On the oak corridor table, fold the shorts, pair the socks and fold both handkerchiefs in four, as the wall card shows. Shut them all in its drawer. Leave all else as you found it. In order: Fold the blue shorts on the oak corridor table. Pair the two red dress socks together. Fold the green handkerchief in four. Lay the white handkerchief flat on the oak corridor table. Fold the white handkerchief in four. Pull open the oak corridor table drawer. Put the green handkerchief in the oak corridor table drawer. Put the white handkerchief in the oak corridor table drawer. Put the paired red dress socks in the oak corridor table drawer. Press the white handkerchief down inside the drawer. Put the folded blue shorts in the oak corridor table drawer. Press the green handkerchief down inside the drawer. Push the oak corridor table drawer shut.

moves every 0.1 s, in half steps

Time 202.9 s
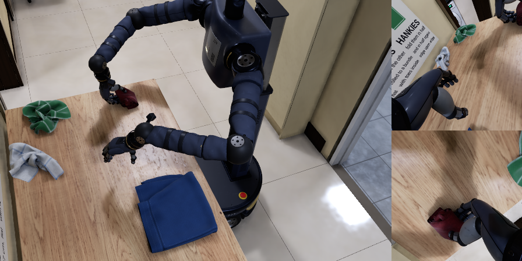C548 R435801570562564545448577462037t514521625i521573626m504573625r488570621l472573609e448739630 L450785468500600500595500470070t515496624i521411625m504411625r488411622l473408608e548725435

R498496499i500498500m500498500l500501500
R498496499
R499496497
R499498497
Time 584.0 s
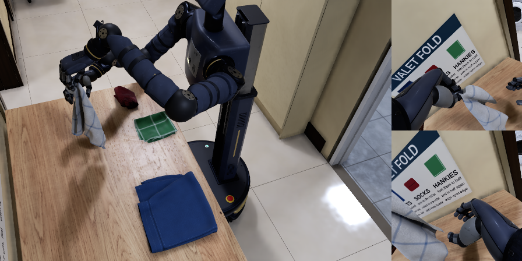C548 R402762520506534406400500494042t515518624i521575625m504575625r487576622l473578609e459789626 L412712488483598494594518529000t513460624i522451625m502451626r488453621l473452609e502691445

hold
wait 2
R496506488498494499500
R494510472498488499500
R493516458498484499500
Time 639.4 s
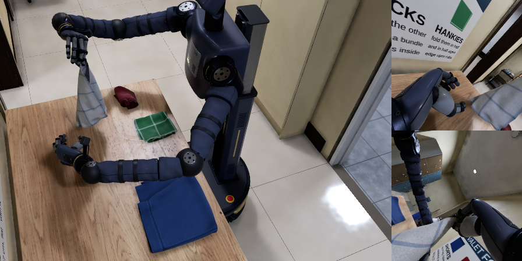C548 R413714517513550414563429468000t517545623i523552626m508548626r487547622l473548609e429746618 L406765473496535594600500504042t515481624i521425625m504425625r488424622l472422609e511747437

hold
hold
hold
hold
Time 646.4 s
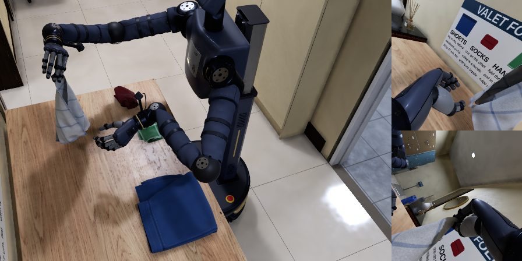C548 R398714495494550414555429456000t517545623i523552626m508548626r487547622l473548609e429739601 L430764479407535515516500599036t515479624i521427625m504427625r488427622l472425609e525749433

hold
hold
hold
hold
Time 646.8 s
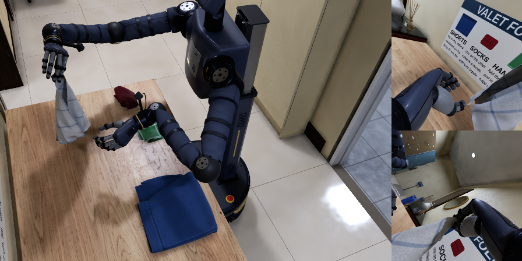C548 R398714495494550414555429456000t517545623i523552626m508548626r487547622l473548609e429739601 L430764479407535515516500599036t515479624i521427625m504427625r488427622l472425609e525749433

hold
hold
hold
hold
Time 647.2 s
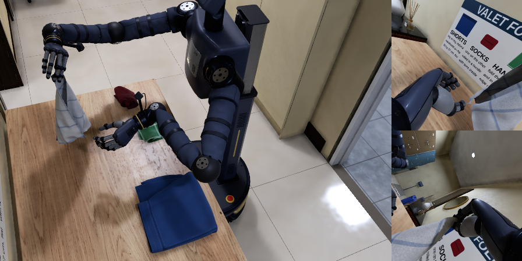C548 R398714495494550414555429456000t517545623i523552626m508548626r487547622l473548609e429739601 L430764479407535515516500599036t515479624i521427625m504427625r488427622l472425609e525749433

hold
hold
hold
hold
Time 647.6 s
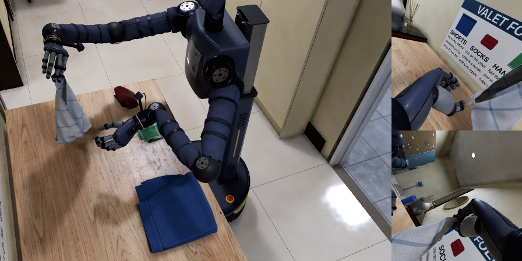C548 R398714495494550414555429456000t517545623i523552626m508548626r487547622l473548609e429739601 L430764479407535515516500599036t515479624i521427625m504427625r488427622l472425609e525749433

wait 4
L492502503
L483504506e487518510
L475506509e483530515
L471508508e485536518
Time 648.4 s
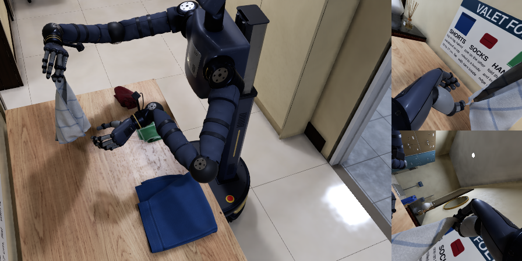C548 R398714495494550414555429456000t517545623i523552626m508548626r487547622l473548609e429739601 L427765480407535515516500599036t515479624i521427625m504427625r488427622l472425609e523752435

L467508507e484536519
L468508505e486534520
L469508503e488534521
R500500500 L468508500e490534520
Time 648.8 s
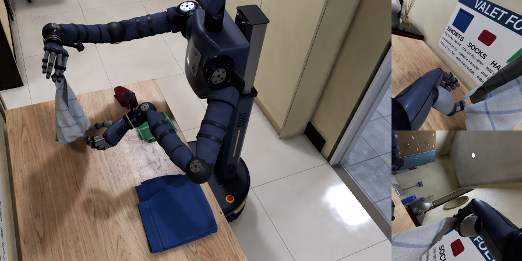C548 R398714495494550414555429456000t517545623i523552626m508548626r487547622l473548609e429739601 L420767481407535515516500599036t515479624i521427625m504427625r488427622l472425609e520760439

L467508498e490530520
L467508496e487520516
L469506497
L469506497
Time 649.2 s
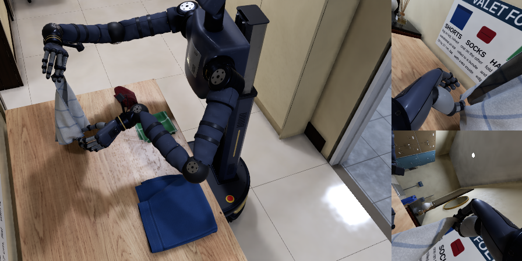C548 R398714494494550414555429455000t517545623i523552626m508548626r487547622l473548609e429739601 L413769480407535515516500599036t515479624i521427625m504427625r488427622l472425609e517764443

L472506495
L475506497
L482504497
L486502499
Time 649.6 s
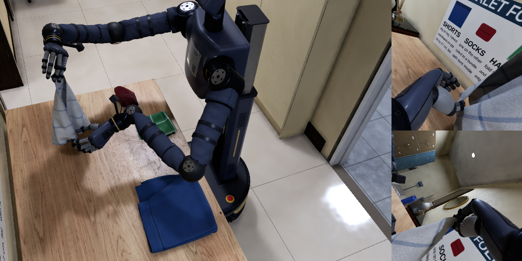C548 R398714494494550414555429455000t517545623i523552626m508548626r487547622l473548609e429739601 L408770479407535515516500599036t515479624i521427625m504427625r488427622l472425609e514765445

Le498508506
hold
hold
hold
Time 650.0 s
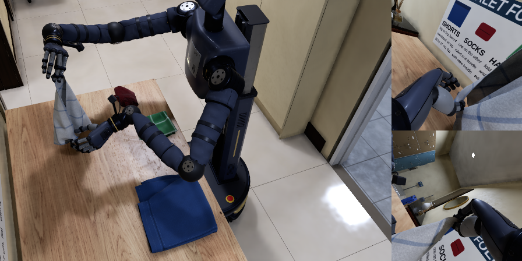C548 R398714494494550414555429456000t517545623i523552626m508548626r487547622l473548609e428739601 L407770480407535515516500599036t515479624i521427625m504427625r488427622l472425609e514766445

hold
hold
hold
hold
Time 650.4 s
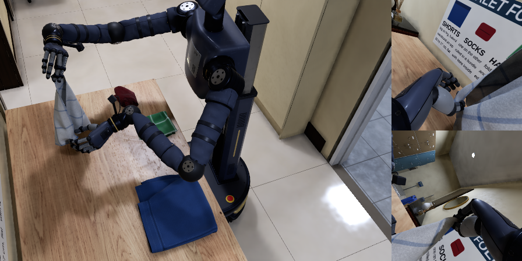C548 R398714494494550414555429456000t517545623i523552626m508548626r487547622l473548609e428739601 L407770479407535515516500599036t515479624i521427625m504427625r488427622l472425609e514766445

hold
hold
hold
hold
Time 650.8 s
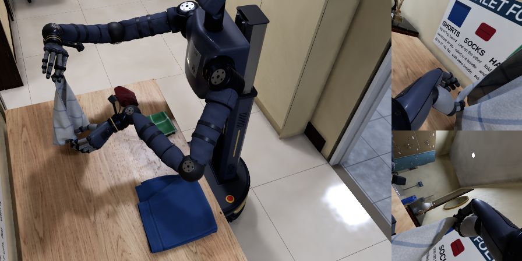C548 R398714494494550414555429456000t517545623i523552626m508548626r487547622l473548609e428739601 L407770479407535515516500599036t515479624i521427625m504427625r488427622l472425609e514766445

hold
hold
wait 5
R500500500500502500500 L508496501500496500500
R502500501500504500500 L516494504500494500500
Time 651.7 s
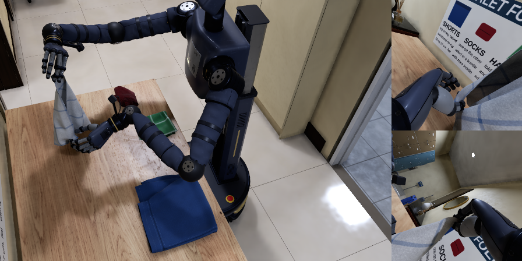C548 R398714494494550414554429455000t517545623i523552626m508548626r487547622l473548609e428739601 L407770479407535514515500599036t515479624i521427625m504427625r488427622l472425609e514767446

R502500501500506500500 L522492509500492500500
R502498501500508500500 L527492508500488500500
R502500501500510500500 L527492508500486500500
R502500501500510500500e497502518 L527490508500488500500
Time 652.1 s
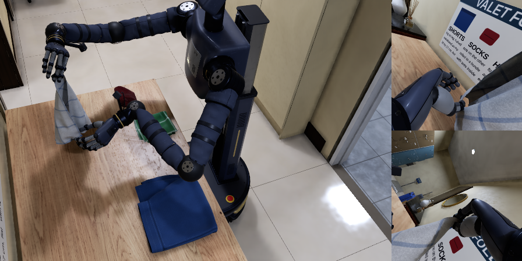C548 R398714494489550414552429452000t517545623i523552626m508548626r487547622l473548609e428740604 L413769481406535507507500600036t515479624i521427625m504427625r488427622l472425609e513769447

R500500500499508502500e498500516 L525492508500488500500e500522517
R500498500497506501500 L523494507500490500500e502528522
R502500501498506499500 L517496507500492500500e502524518
L511496504e501518513
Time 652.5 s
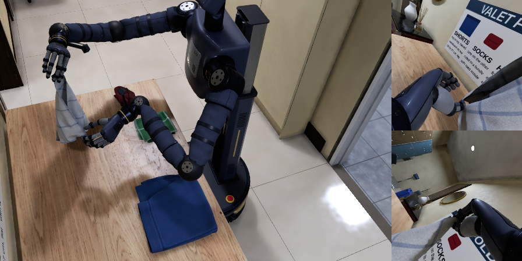C548 R398714494485549414550429450000t517545623i523552626m508548626r487547622l473548609e428741607 L417767482406535500500500600036t515479624i521427625m504427625r488427622l472425609e513773451

R500500500500502500500
L502500501500498500500
hold
L500500500
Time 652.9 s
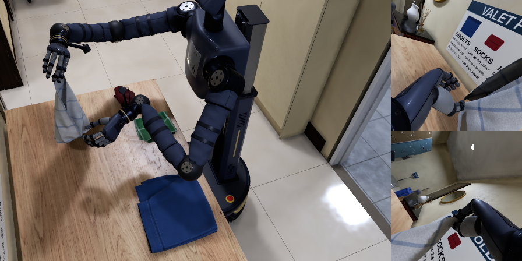C548 R398714494484549415549429450000t517545623i523552626m508548626r487547622l473548609e428741607 L418767482406535499499500600036t515479624i521427625m504427625r488427622l472425609e513775452

hold
hold
hold
hold
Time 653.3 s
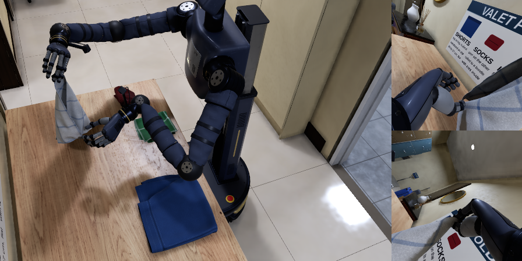C548 R398714494484549415549429450000t517545623i523552626m508548626r487547622l473548609e428741607 L418767482406535499499500600036t515479624i521427625m504427625r488427622l472425609e513775452

hold
hold
hold
hold
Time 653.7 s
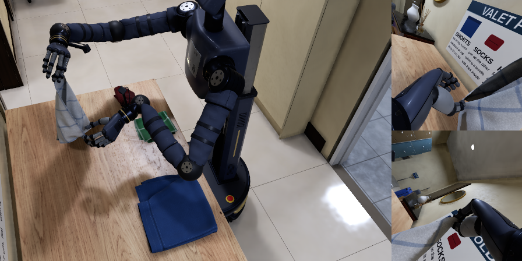C548 R398714494484549415549429450000t517545623i523552626m508548626r487547622l473548609e428741607 L418767482406535499499500600036t515479624i521427625m504427625r488427622l472425609e513775452

hold
hold
hold
hold
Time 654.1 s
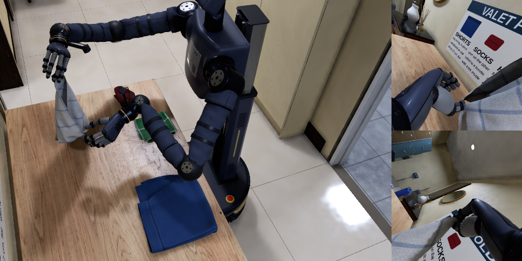C548 R398714494484549415549429450000t517545623i523552626m508548626r487547622l473548609e428741607 L418767482406535499499500600036t515479624i521427625m504427625r488427622l472425609e513775452

hold
hold
hold
hold
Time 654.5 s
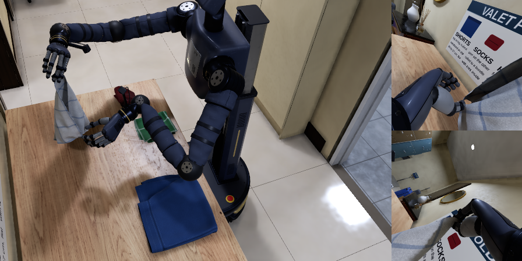C548 R398714494484549415549429450000t517545623i523552626m508548626r487547622l473548609e428741607 L418767482406535499499500600036t515479624i521427625m504427625r488427622l472425609e513775452

hold
hold
hold
hold
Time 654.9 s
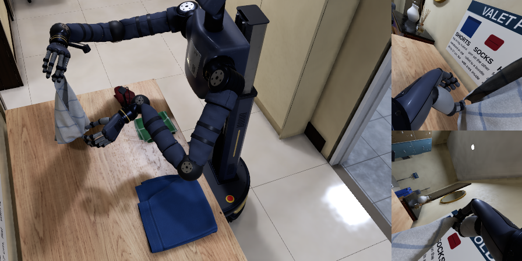C548 R398714494484549415549429450000t517545623i523552626m508548626r487547622l473548609e428741607 L418767482406535499499500600036t515479624i521427625m504427625r488427622l472425609e513775452

hold
hold
hold
hold
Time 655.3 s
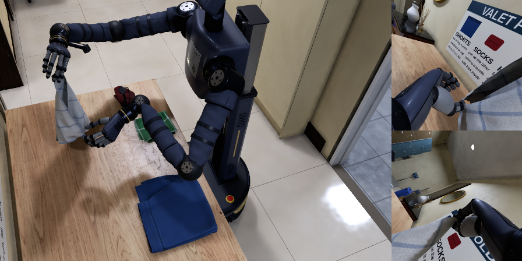C548 R398714494484549415549429450000t517545623i523552626m508548626r487547622l473548609e428741607 L418767482406535499499500600036t515479624i521427625m504427625r488427622l472425609e513775452

hold
hold
hold
hold
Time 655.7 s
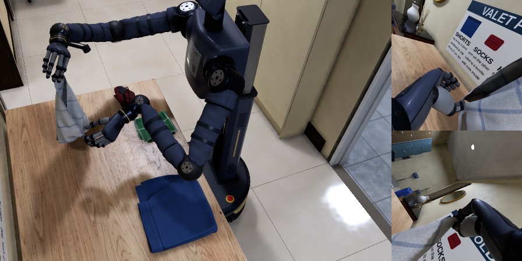C548 R398714494484549415549429450000t517545623i523552626m508548626r487547622l473548609e428741607 L418767482406535499499500600036t515479624i521427625m504427625r488427622l472425609e513775452

hold
hold
hold
hold
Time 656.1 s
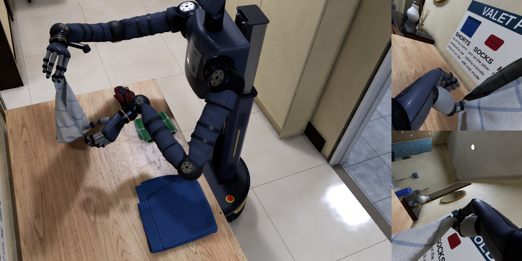C548 R398714494484549415549429450000t517545623i523552626m508548626r487547622l473548609e428741607 L418767482406535499499500600036t515479624i521427625m504427625r488427622l472425609e513775452

hold
hold
hold
hold
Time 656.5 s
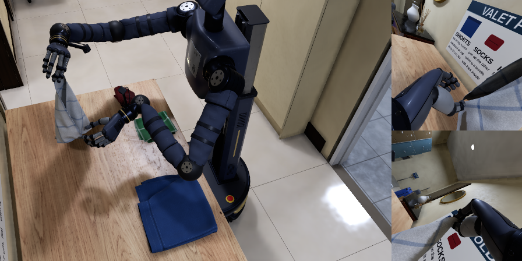C548 R398714494484549415549429450000t517545623i523552626m508548626r487547622l473548609e428741607 L418767482406535499499500600036t515479624i521427625m504427625r488427622l472425609e513775452

hold
hold
hold
L494500498
L489500496
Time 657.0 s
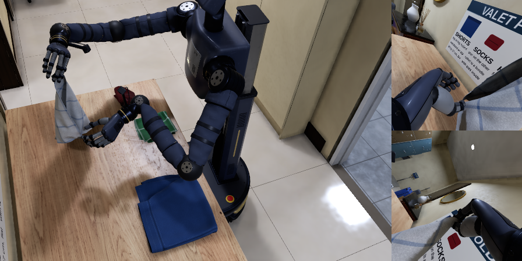C548 R398714494484549415549429450000t517545623i523552626m508548626r487547622l473548609e428741607 L417767481406535499499500600036t515479624i521427625m504427625r488427622l472425609e513774452

L483502493
L480502492
L477502493
L479504494
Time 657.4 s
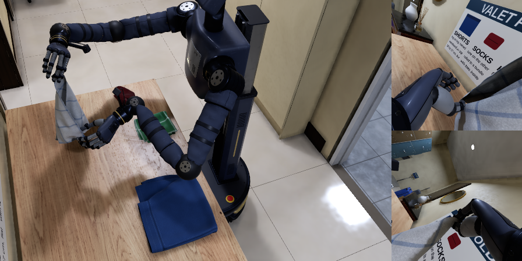C548 R398714494484549415549429450000t517545623i523552626m508548626r487547622l473548609e428741607 L413768480406535499499500600036t515479624i521427625m504427625r488427622l472425609e512774453

L479504494
L479504494
L481504495
L483504495e491494501
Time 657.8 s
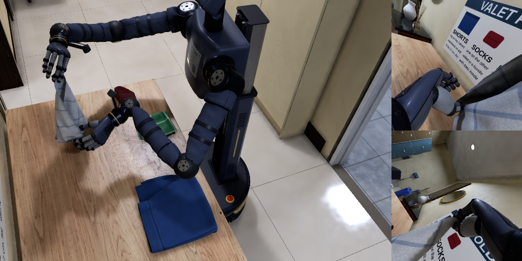C548 R398714494484549415549429450000t517545623i523552626m508548626r487547622l473548609e428741607 L408769479406535499499500600036t515479624i521427625m504427625r488427622l472425609e510775454

L486502497
L492502499
hold
hold
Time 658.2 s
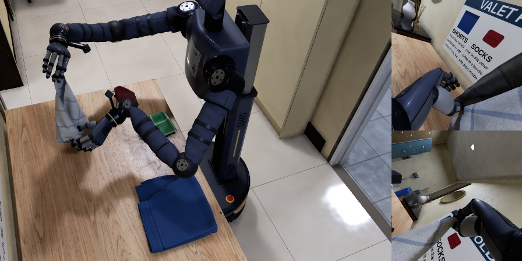C548 R398714494484549415549429450000t517545623i523552626m508548626r487547622l473548609e428741607 L407769478406535499499500600036t515479624i521427625m504427625r488427622l472425609e509774454

hold
hold
hold
hold
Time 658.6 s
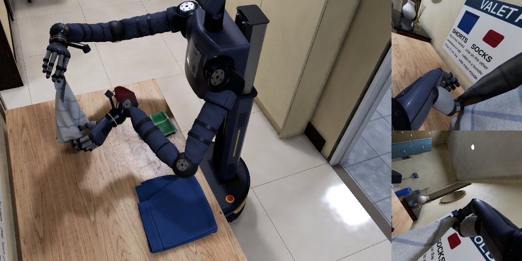C548 R398714494484549415549429450000t517545623i523552626m508548626r487547622l473548609e428741607 L407769478406535499499500600036t515479624i521427625m504427625r488427622l472425609e509774454

hold
hold
hold
hold
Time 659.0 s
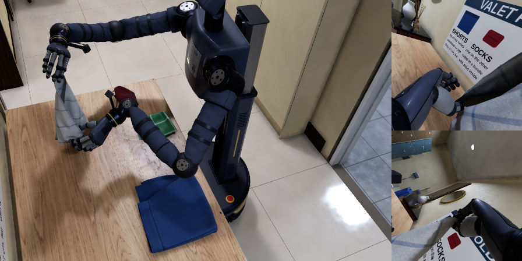C548 R398714494484549415549429450000t517545623i523552626m508548626r487547622l473548609e428741607 L407769478406535499499500600036t515479624i521427625m504427625r488427622l472425609e509774454

hold
hold
hold
hold
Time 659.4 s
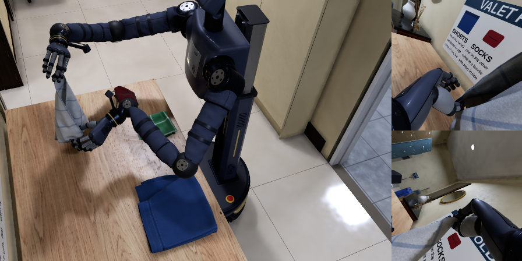C548 R398714494484549415549429450000t517545623i523552626m508548626r487547622l473548609e428741607 L407769478406535499499500600036t515479624i521427625m504427625r488427622l472425609e509774454

hold
hold
hold
hold
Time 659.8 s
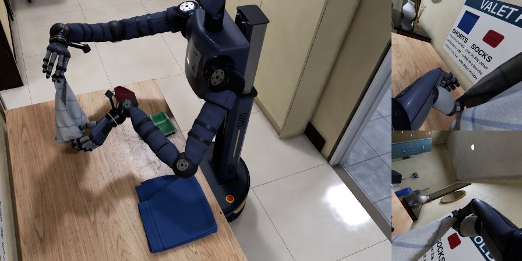C548 R398714494484549415549429450000t517545623i523552626m508548626r487547622l473548609e428741607 L407769478406535499499500600036t515479624i521427625m504427625r488427622l472425609e509774454

hold
hold
hold
hold
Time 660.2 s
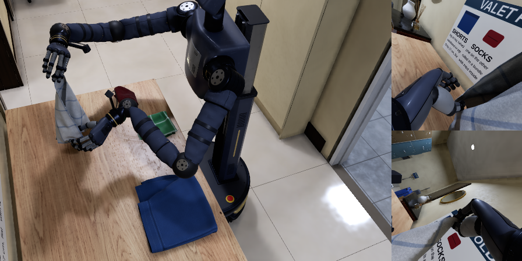C548 R398714494484549415549429450000t517545623i523552626m508548626r487547622l473548609e428741607 L407769478406535499499500600036t515479624i521427625m504427625r488427622l472425609e509774454

hold
hold
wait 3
L499500502t500498500i500503500m500503500r500503500l500504500
L500500504t500496500i500504500m500504500r500505500l500505500
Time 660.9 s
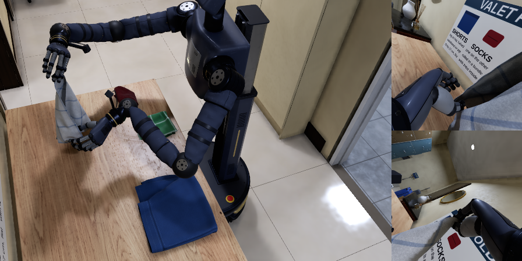C548 R398714494484549415549429450000t517545623i523552626m508548626r487547622l473548609e428741607 L407769479406535499499500600034t515478624i521429625m504429625r488428622l472427609e509774454

L500500506i500504500m500504500r500505500l500505500
L500500506t500497500i500504500m500504500r500505500l500505500
L500502504t500497500i500504500m500504500r500505500l500505500
L502502505t500497500i500504500m500504500r500505500l500505500
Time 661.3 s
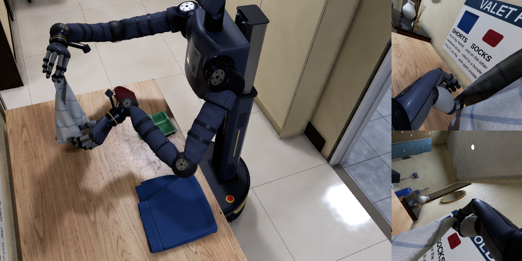C548 R398714494484549415549429450000t517545623i523552626m508548626r487547622l473548609e428741607 L407769480406535499499500600025t515474624i521434625m504434625r488435622l472433609e508774455

L502502507t500497500i500504500m500504500r500505500l500505500
L502500507t500497500i500504500m500504500r500505500l500505500
Lt500496500i500505500m500504500r500505500l500505500
Li500505500m500504500r500505500l501505500
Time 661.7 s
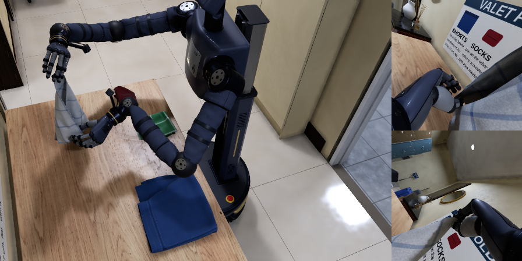C548 R398714494484549415549429450000t517545623i523552626m508548626r487547622l473548609e428741607 L407769481406535499499500600016t516470624i521439625m504439625r488441622l472440609e508775455

Lt499496500i500505500m500504500r500505500l501505500
Lt499496500i500505500m500504500r500505500l500505500
Lt500496500i500505500m500504500r500505500l500505500
Lt500496500i500505500m500505500r500505500l500505500
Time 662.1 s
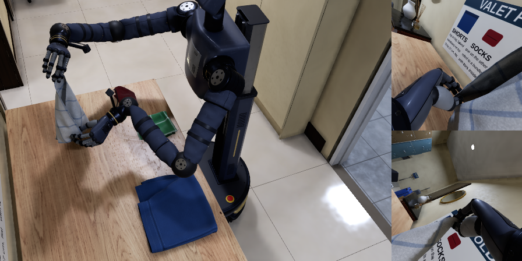C548 R398714494484549415549429450000t517545623i523552626m508548626r487547622l473548609e428741607 L407770481406535499499500600006t515465624i521445626m504444625r488447622l472446609e508775455

Lt500496500i500505500m500505500r500505500l500505500
Lt500496500i500505499m500505500r500505500l500504500
Lt500496500i500506499m500505500
Lt500495500m500505500
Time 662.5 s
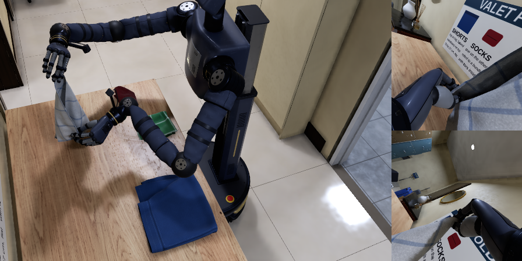C548 R398714494484549415549429450000t517545623i523552626m508548626r487547622l473548609e428741607 L407770481406535499499500600000t515463625i522449626m504450625r488453622l472451609e508775455

Lt500494500m500504500
Lt500493500
Lt501490497i499506498m500503499
Lt503477491i498513495m501507497
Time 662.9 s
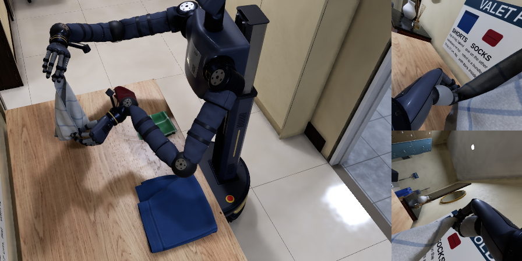C548 R398714494484549415549429450000t517545623i523552626m508548626r487547622l473548609e428741607 L407770481406535499499500600000t515461626i522449626m504451626r488453622l472451609e508775455

Lt504466483i497519491m501511494
Lt505464481i497520490
Lt505464482
hold
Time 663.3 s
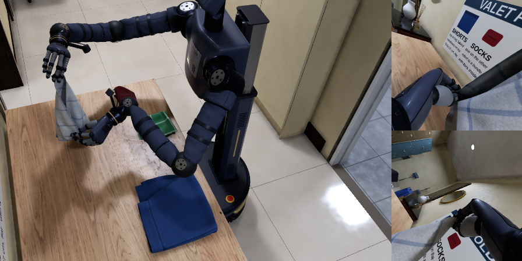C548 R398714494484549415549429450000t517545623i523552626m508548626r487547622l473548609e428741607 L407770481406535499499500600000t514459625i522449626m503452626r488453622l472451609e508775455

hold
hold
hold
hold
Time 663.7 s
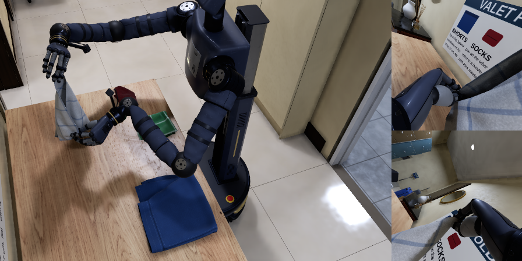C548 R398714494484549415549429450000t517545623i523552626m508548626r487547622l473548609e428741607 L407770481406535499499500600000t514459625i522449626m503452626r488453622l472451609e508775455

hold
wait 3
R499502504 L503498493497506497500
R497504507500498500500 L506496485493510491500
R496508511 L511492478488514487500
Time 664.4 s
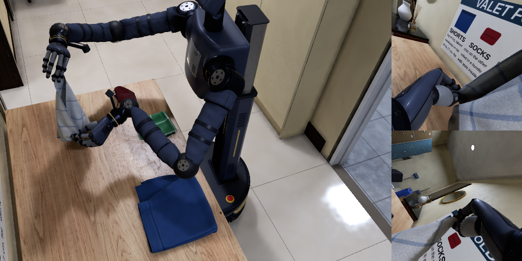C548 R398714495485549414550429450000t517545623i523552626m508548626r487547622l473548609e428741607 L408769479408539502504504600000t515458625i522449626m503452626r488453622l472451609e510773453

R495510513499496502500 L512490475485518483500
R492512514 L513486473483520483500
R492512514501496503500 L510484474486520482500e525456458
R492512514501496503500 L509484476486518482500e522454461
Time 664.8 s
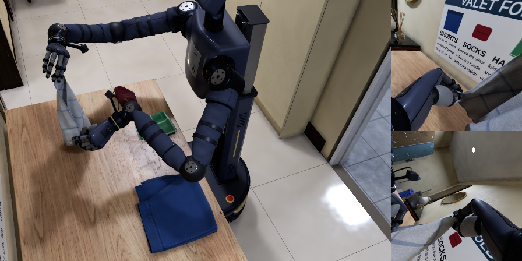C548 R396717498486549414552430451000t517545623i523552626m508548626r487547622l473548609e428743608 L410767473415551509519513597000t515458625i522449626m503452626r488453622l472451609e515766445

R492510514499496502500 L509484478486518482500
R492512514499496502500 L508482480484520481500
R495512513499496502500 L506482479484520481500
R495510513500496500500 L506480479485520483500
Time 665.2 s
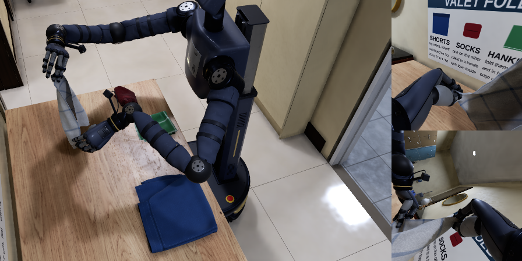C548 R395720501488549413554430453000t517545623i523552626m508548626r487547622l473548609e429744609 L412764469424564514535521591000t514458625i522449626m503452626r488453622l472451609e519757438

R492510514500496500500 L506478479485518483500
R492512514499496502500 L506474479486518482500
R495512513499496502500 L504472480486520482500t505468483
R494512515499496502500 L504470480486520482500
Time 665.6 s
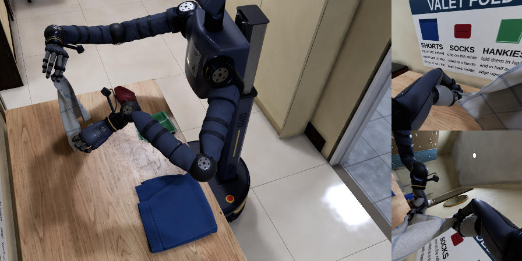C548 R393722504490548413556431455000t517545623i523552626m508548626r487547622l473548609e429746609 L413759465435574517550525583000t514457624i522449626m503452626r488453622l472451609e522749434

R492510514499496502500 L504468480484518481500
R492510514499496502500 L502466484483518483500
R495510513501496503500 L499468487485520483500
R492512514501496503500 L497468490486520482500
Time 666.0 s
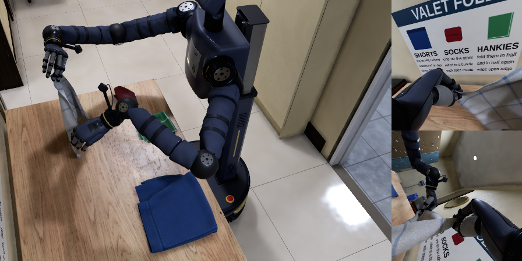C548 R392724507492548413559431457000t517545623i523552626m508548626r487547622l473548609e429746610 L414752461448584516565526572000t514457624i522449626m503452626r488453622l472451609e523742432

R492512514499496502500 L497468492486518482500
R492512514500496500500 L495468496484518481500e481470499
R492512514500496500500 L494470500483520483500e478466500
R494510515499496502500 L496470500485520483500e478470502
